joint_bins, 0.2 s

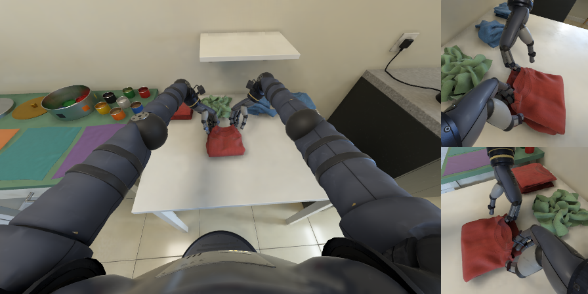R joints 74 7 -52 17 85 -91 -32, 625 -122 56, -62 11 -78, 55 76 -34, 31, tips 15 24 124, 21 70 125, 4 70 125, -12 71 122, -28 72 109. L joints 78 -8 -85 4 117 -83 -30, 613 4 48, -63 -11 -77, -55 76 35, 31, tips 15 -24 124, 21 -69 125, 4 -70 125, -13 -70 122, -28 -72 109. Torso joints 639. Base. Camera 124 -5 562, 60 -4 -80, -7 -100 0

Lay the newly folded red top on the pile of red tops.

122 140 129 154 127 134 135 82 128 128 128 128 128 128 128 128 128 128 128 128 128 128 128 127 168 128 207 119 153 159 83 128 128 128 128 128 128 128 128 128 128 128 128 128 128 128 129 128 128 128
